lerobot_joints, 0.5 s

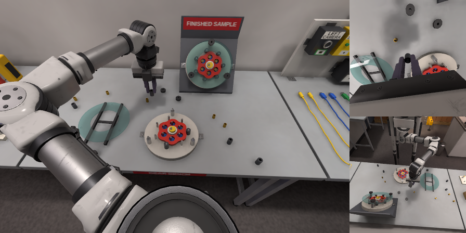R joints -63 103 88 97 77 90 -34, 749 125 112, 1 0 -100, 0 -100 0, 17. Torso joints 622. Base. Head 3 50. Camera 247 4 549, 64 3 -77, 5 -100 0
{"j1.pos": -63.2, "j2.pos": 103.1, "j3.pos": 88.0, "j4.pos": 96.8, "j5.pos": 77.1, "j6.pos": 90.2, "j7.pos": -34.2, "grip.pos": 15, "t1.pos": 621.9, "forward.pos": 0.0, "left.pos": 0.0, "turn_left.pos": 0.0, "pan.pos": 2.7, "tilt.pos": 50.4}

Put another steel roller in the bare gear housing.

{"j1.pos": -66.8, "j2.pos": 103.3, "j3.pos": 86.2, "j4.pos": 116.3, "j5.pos": 76.2, "j6.pos": 87.4, "j7.pos": -50.0, "grip.pos": 0, "t1.pos": 621.4, "forward.pos": -0.1, "left.pos": 0.2, "turn_left.pos": 0.0, "pan.pos": 2.6, "tilt.pos": 50.4}
